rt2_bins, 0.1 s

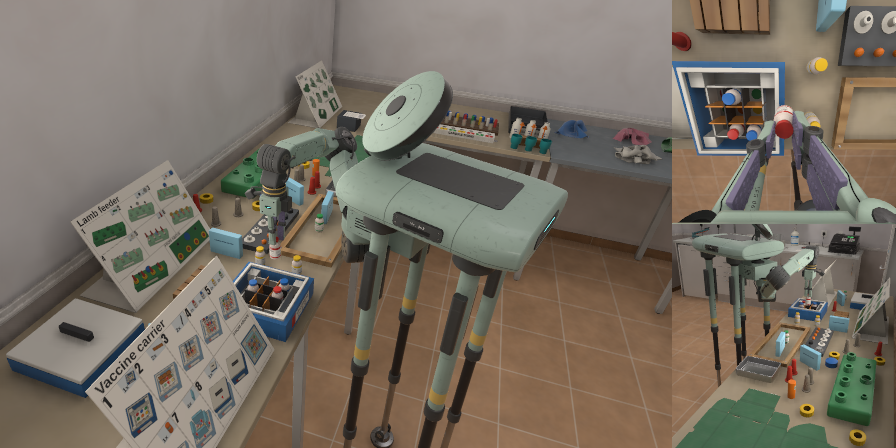R 432 154 178, 0 -1 -100, 33 -95 0, 21. Base. Camera -356 994 949, 48 -70 -53, -80 -60 7

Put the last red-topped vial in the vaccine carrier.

0 124 149 128 128 128 128 227 128 128 128
